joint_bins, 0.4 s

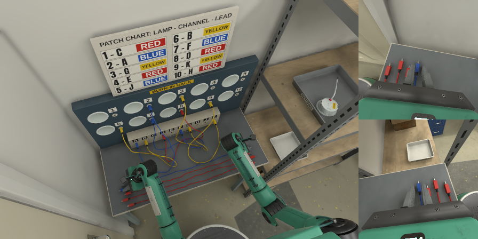R joints 18 2 -14 93 -37 -115 88, 558 -301 827, 0 -64 -77, -100 0 0, 19. L joints 16 -6 4 95 -48 -103 73, 555 370 826, 0 64 -77, 100 1 1, 19. Torso joints 693. Base. Camera 211 210 2031, 45 -16 -88, -32 -95 1

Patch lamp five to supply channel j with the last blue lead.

125 122 138 124 120 139 124 44 127 130 130 123 131 134 131 44 128 128 128 128
